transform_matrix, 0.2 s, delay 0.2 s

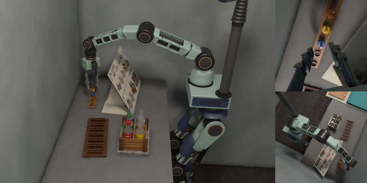R 688 -80 100, 0 0 -100, -75 -66 0, 46. Base. Camera 347 1666 1110, 3 -86 -51, -100 -5 4
matrix: 0.664 -0.748 -0.003 0.688 -0.748 -0.664 0.004 -0.080 -0.004 0.000 -1.000 0.100; gripper: 0.046
base: 0.000 0.000 0.000

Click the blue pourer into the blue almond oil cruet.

matrix: 0.664 -0.747 -0.004 0.689 -0.747 -0.665 0.004 -0.079 -0.006 0.001 -1.000 0.054
base: 0.000 0.000 -0.001
